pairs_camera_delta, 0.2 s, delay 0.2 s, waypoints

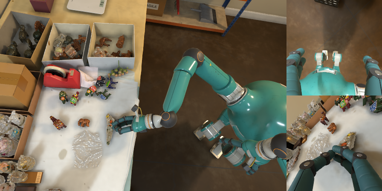R -120 136 786, -93 19 33, 21 -47 86, 0, tips 0 -6 145, 12 4 146, -12 4 147. L 367 235 710, -12 41 91, -65 -72 24, 126, tips 0 75 145, 12 -74 147, -12 -74 147. Camera 825, 12 -41 -91

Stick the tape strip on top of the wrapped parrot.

R: position x=-6 y=+6 z=+8 rotation rx=-0.2 ry=-1.4 rz=+0.6 grip=+1 thumb thumb_x=+0 thumb_y=+3 thumb_z=-1 index index_x=+0 index_y=-1 index_z=-1 middle middle_x=+0 middle_y=-2 middle_z=-2 | L: position x=+0 y=+0 z=+0 rotation rx=+0.0 ry=+0.1 rz=+0.0
